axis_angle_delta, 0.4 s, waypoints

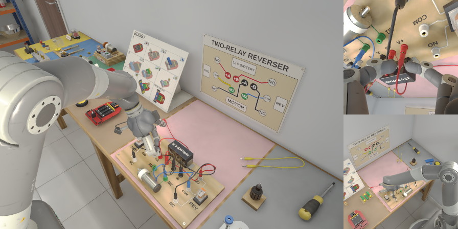R 546 39 917, 16 -35 -92, 67 72 -16, 15, tips 0 -20 158, 30 124 157, 0 18 160, -30 124 157. Base. Camera 212 -388 1553, 52 54 -66, 70 -72 -3

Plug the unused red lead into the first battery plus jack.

position: 0.1 -0.1 0.2; rotation: 0.88 0.46 -0.15 4.4; gripper: 1.5; thumb: 0.0 0.0 0.0; index: 0.0 0.0 0.0; middle: 0.0 0.0 0.0; ring: 0.0 0.1 0.0
